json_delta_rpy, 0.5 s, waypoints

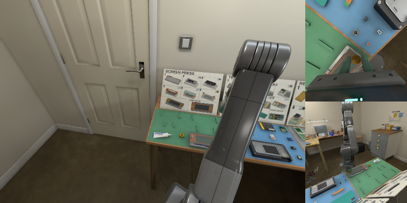R 542 -3 46, 0 0 -100, -35 -94 0, 33. Base. Camera -99 51 726, 63 46 -63, 59 -81 0

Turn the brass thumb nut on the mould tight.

{"arm": {"position": {"x": 0.1, "y": -0.4, "z": 0.3}, "rotation": {"roll": 0.0, "pitch": 0.1, "yaw": 0.0}, "grip": 0.00}, "base": {"forward": -0.1, "left": -0.1, "turn_left": 0.0}}
